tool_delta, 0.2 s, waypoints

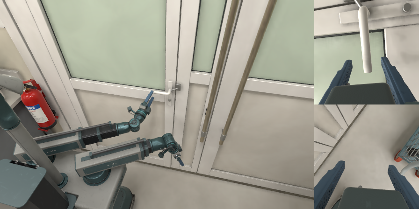R 121 1118 647, 31 94 11, 30 1 -95, 80. L -48 855 947, 41 -16 90, 4 99 16, 53. Camera 1921, -1 70 71, 100 2 0

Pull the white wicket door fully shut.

R500500500 L500500476498500500526
